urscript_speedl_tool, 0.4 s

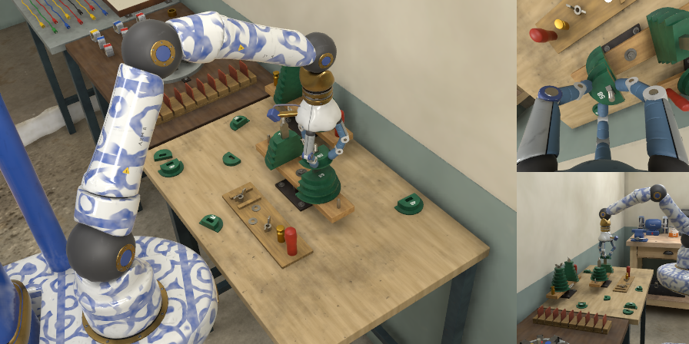R 45 874 1017, -1 100 0, 47 0 88, 36, tips 0 -25 146, 25 14 146, -21 13 146. Base. Camera 1040, -7 67 74, 100 10 0

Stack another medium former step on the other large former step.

speedl(in_tool([0.000, -0.001, 0.081, 0.00, 0.00, 0.00]), a=5)
rq_move(216)
set_thumb([0.000, -0.020, 0.011])
set_index([0.028, 0.017, 0.018])
set_middle([-0.027, 0.014, 0.017])
set_base([0.000, 0.000, 0.000])
